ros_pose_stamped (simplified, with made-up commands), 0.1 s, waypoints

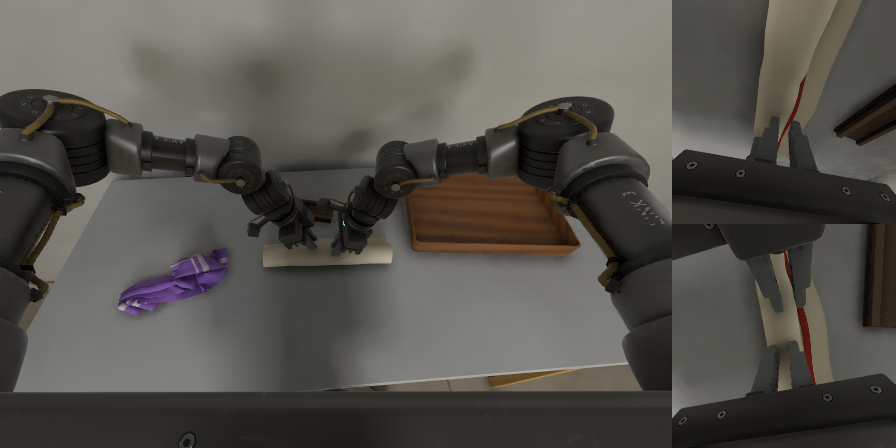R 487 -1 58, -2 38 -93, 100 5 0, 14. L 502 62 67, 2 -38 -93, 100 6 0, 14. Base. Head 0 54. Camera 123 0 668, 59 0 -81, 0 -100 0
right_pose: {position: {x: 0.4871, y: -0.0013, z: 0.0581}, orientation: {x: -0.675, y: -0.712, z: -0.133, w: 0.139}}
right_gripper: {position: 0.0144}
left_pose: {position: {x: 0.5018, y: 0.0616, z: 0.0666}, orientation: {x: 0.674, y: 0.713, z: -0.132, w: 0.141}}
left_gripper: {position: 0.0139}
base: {forward: 0.0000, left: 0.0000, turn_left: 0.000}
head: {pan: -0.002, tilt: 0.944}

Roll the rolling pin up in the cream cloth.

right_pose: {position: {x: 0.5171, y: -0.0013, z: 0.0531}, orientation: {x: -0.676, y: -0.711, z: -0.131, w: 0.139}}
right_gripper: {position: 0.0142}
left_pose: {position: {x: 0.4858, y: 0.0616, z: 0.0626}, orientation: {x: 0.676, y: 0.713, z: -0.128, w: 0.137}}
base: {forward: 0.0002, left: 0.0000, turn_left: 0.000}
head: {pan: 0.000, tilt: 0.927}
